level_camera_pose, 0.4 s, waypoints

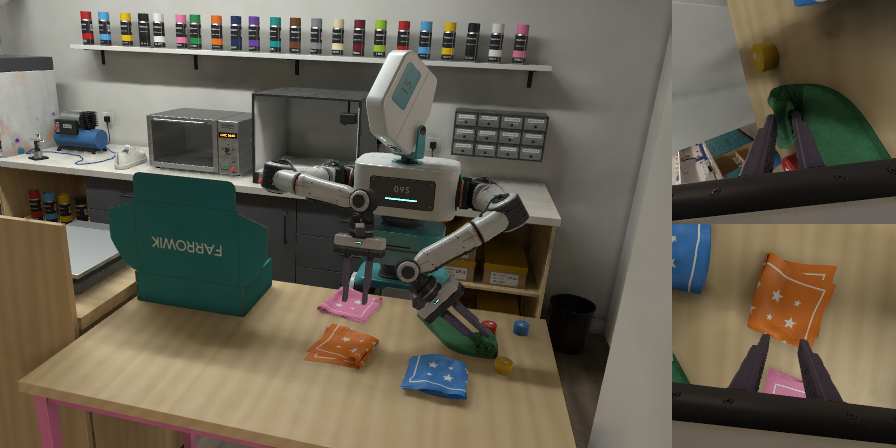R 74 635 1296, -5 98 -21, -97 0 26, 41. L 406 710 1250, 77 60 -21, -58 80 16, 22. Base. Camera 747, 1 32 95, 100 -4 0
R519659574495598479403500526041 L601678562577560479442580516022 B500500500

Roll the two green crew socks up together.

L598676563575563480439577518022
